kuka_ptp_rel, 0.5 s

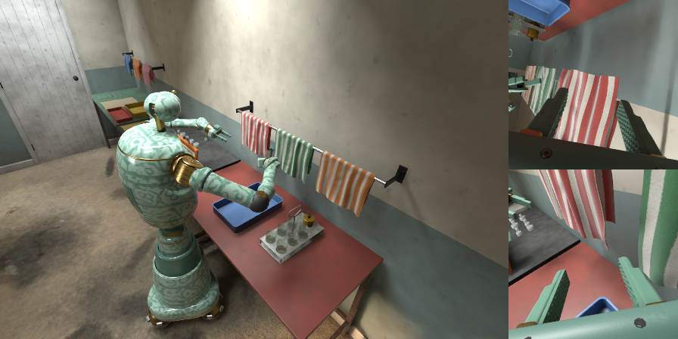R joints 63 53 -66 99 -82 32 -45, 567 -135 306, 49 79 -36, 85 -52 0, 60. L joints 60 65 -65 92 -53 41 -80, 559 249 294, 50 -79 -35, 85 53 0, 59. Torso joints 401. Base. Camera -309 -1099 1084, 53 64 -55, 78 -63 2

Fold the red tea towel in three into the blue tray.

R: PTP_REL {A1 0.75, A2 -5.22, A3 -3.18, A4 -1.87, A5 -6.36, A6 -3.89, A7 7.09}
L: PTP_REL {A1 0.02, A2 0.00, A3 -0.02, A4 0.02, A5 -0.03, A6 -0.03, A7 0.05}
